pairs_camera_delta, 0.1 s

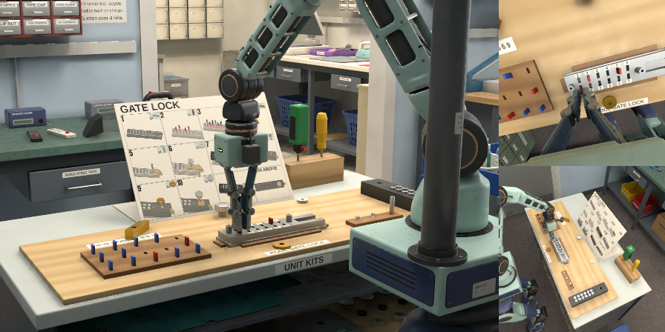R -17 111 1491, 0 97 22, 86 -12 50, 8. Base. Camera 1395, 0 -97 -23

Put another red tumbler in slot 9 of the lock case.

position x=-17 y=-15 z=-9 rotation rx=+0.0 ry=+0.0 rz=-0.1 grip=+16 | base forward=+0 left=+0 turn_left=+0.0
